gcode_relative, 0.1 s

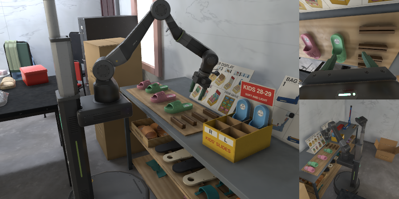R 532 -200 131, -22 25 -94, 3 -96 -27, 81. Base. Camera -251 -1360 621, 37 86 -35, 91 -40 -4

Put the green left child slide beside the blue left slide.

G91 G1 X2.3 Y15.2 Z-6.2 A-2.0 B3.5 C0.4 S81.2
